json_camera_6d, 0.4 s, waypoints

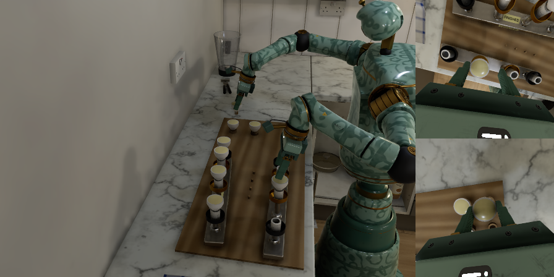R 129 -152 1833, -29 81 52, 12 -51 85, 48. L 215 89 1240, -25 82 52, 14 -50 86, 64. Base. Camera 1821, -1 -86 -51
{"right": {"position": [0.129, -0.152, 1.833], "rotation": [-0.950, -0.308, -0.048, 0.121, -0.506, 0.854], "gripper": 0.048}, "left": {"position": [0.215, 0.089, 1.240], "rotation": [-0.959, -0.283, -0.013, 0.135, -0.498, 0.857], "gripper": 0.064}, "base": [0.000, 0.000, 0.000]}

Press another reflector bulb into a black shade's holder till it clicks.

{"right": {"position": [0.165, -0.135, 1.703], "rotation": [-0.935, -0.146, -0.324, -0.215, -0.494, 0.843], "gripper": 0.038}, "left": {"position": [0.199, 0.046, 1.271], "rotation": [-0.911, -0.335, 0.242, 0.385, -0.472, 0.793], "gripper": 0.064}, "base": [0.000, 0.000, 0.000]}
